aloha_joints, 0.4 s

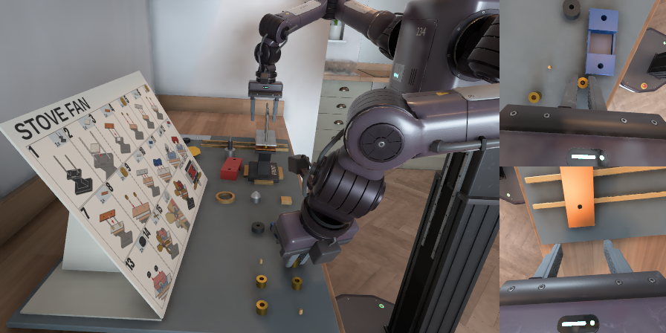R joints 125 52 -133 110 -70 14 -127, 455 -279 94, 0 0 -100, 100 -1 0, 62. L joints 112 90 -127 107 -59 17 -141, 413 361 30, 15 -43 -89, -94 -35 1, 14. Torso joints 775. Base. Camera 499 789 381, 0 -91 -40, -100 -2 5
[1.955, 1.571, -2.212, 1.870, -1.036, 0.299, -2.461, 0.13, 2.176, 0.915, -2.315, 1.916, -1.221, 0.252, -2.222, 0.56, 0.775, 0.000, 0.000, 0.000]

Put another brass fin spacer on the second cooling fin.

[1.992, 1.599, -2.147, 1.913, -1.122, 0.299, -2.416, 0.00, 2.176, 0.916, -2.315, 1.917, -1.221, 0.251, -2.222, 0.56, 0.775, 0.000, 0.000, 0.000]
